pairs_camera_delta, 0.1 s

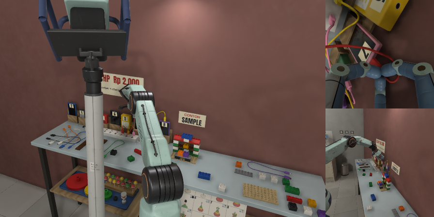R -158 32 1559, 18 50 84, 31 -84 44, 1, tips 0 -5 131, 9 5 132, -8 6 132. Base. Camera 829, 4 -92 -39

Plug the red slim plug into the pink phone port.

position x=-1 y=+9 z=+2 rotation rx=-0.4 ry=+0.0 rz=-0.1 grip=-1 thumb thumb_x=+0 thumb_y=+6 thumb_z=-4 index index_x=-12 index_y=-7 index_z=-9 middle middle_x=+12 middle_y=-8 middle_z=-9 | base forward=+0 left=+0 turn_left=+0.0
